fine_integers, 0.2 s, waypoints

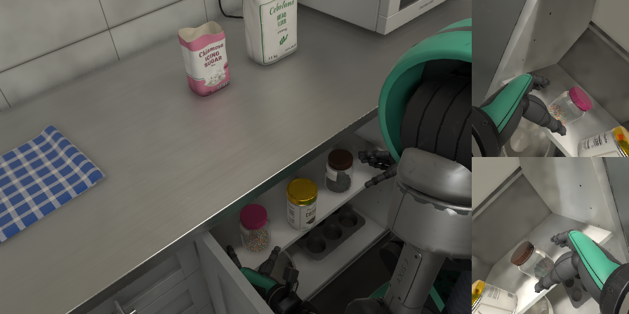R 395 -161 71, 65 72 -26, 74 -67 0, 96, tips 15 -12 123, 21 106 124, 4 106 125, -13 107 122, -28 104 102. L 399 253 71, 74 -63 -26, -65 -76 0, 96, tips 15 12 123, 21 -106 124, 4 -106 125, -13 -107 122, -28 -104 102. Camera -90 577 944, 61 -39 -68, -61 -78 -10
39459,-16117,7094,-19773,-8752,-15163,9600,1496,-1205,12306,2111,10567,12423,396,10634,12532,-1254,10670,12162,-2815,10436,10222,39894,25310,7069,20668,-7672,15923,9600,1506,1199,12309,2111,-10567,12423,402,-10620,12530,-1255,-10690,12154,-2815,-10436,10223

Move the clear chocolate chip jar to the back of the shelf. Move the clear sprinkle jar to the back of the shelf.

41856,-13801,6966,-19647,-8902,-15065,9600,1492,-1200,12307,2113,10562,12425,393,10631,12533,-1256,10666,12164,-2816,10434,10224,42376,22886,6940,20546,-7830,15829,9600,1504,1198,12309,2112,-10565,12424,402,-10619,12530,-1256,-10691,12154,-2816,-10435,10223
